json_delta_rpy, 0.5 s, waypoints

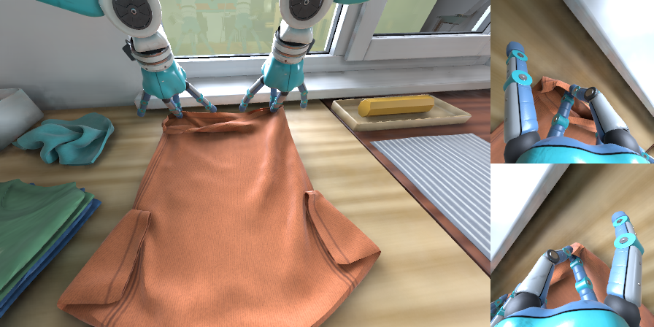R 542 -135 52, 33 0 -94, -94 1 -33, 0, tips 0 -7 125, 75 0 122, 0 2 126, -75 0 121. L 561 93 44, 33 0 -94, 94 -1 33, 0, tips 0 3 123, 85 0 118, 0 -3 127, -83 0 119. Base. Head -8 45. Camera 158 -11 254, 70 -10 -71, -14 -99 0

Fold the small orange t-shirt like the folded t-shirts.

{"right": {"position": {"x": 17.6, "y": -3.4, "z": -10.9}, "rotation": {"roll": -0.1, "pitch": -0.4, "yaw": 0.0}, "thumb": {"thumb_x": 0.0, "thumb_y": 35.1, "thumb_z": -31.0}, "index": {"index_x": 0.6, "index_y": 0.0, "index_z": 0.1}, "middle": {"middle_x": 0.0, "middle_y": -47.5, "middle_z": -50.8}, "ring": {"ring_x": 0.4, "ring_y": 0.0, "ring_z": 0.2}}, "left": {"position": {"x": 12.0, "y": -1.6, "z": -7.8}, "rotation": {"roll": 0.0, "pitch": -0.1, "yaw": 0.0}, "thumb": {"thumb_x": 0.0, "thumb_y": -30.8, "thumb_z": -27.9}, "index": {"index_x": 1.0, "index_y": 0.0, "index_z": -0.5}, "middle": {"middle_x": 0.0, "middle_y": 49.8, "middle_z": -51.3}, "ring": {"ring_x": -2.0, "ring_y": 0.0, "ring_z": -1.7}}, "base": {"forward": 0.2, "left": 0.0, "turn_left": 0.0}, "head": {"pan": -0.1, "tilt": -0.1}}
